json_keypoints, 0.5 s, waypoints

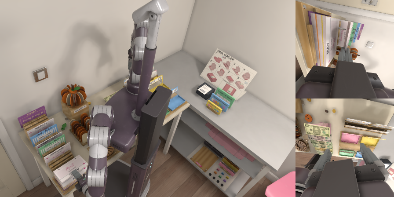R 205 -421 371, 0 0 -100, 1 -100 0, 94. L 132 359 127, 93 -32 -20, 19 -7 98, 3. Base. Camera -369 819 1434, 22 -67 -71, -89 -44 13
{"right": {"points": [204.6, -421.9, 491.4, 204.4, -364.4, 371.7, 205.4, -478.4, 371.2]}, "left": {"points": [21.4, 397.1, 151.5, 134.6, 358.1, 138.2, 130.3, 359.6, 115.9]}, "base": [0.0, 0.0, 0.000]}

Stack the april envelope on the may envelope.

{"right": {"points": [204.7, -421.9, 491.4, 204.5, -364.3, 371.7, 205.5, -478.3, 371.2]}, "left": {"points": [21.6, 397.6, 138.9, 134.6, 358.7, 124.2, 130.7, 360.0, 104.6]}, "base": [0.1, 0.0, 0.000]}
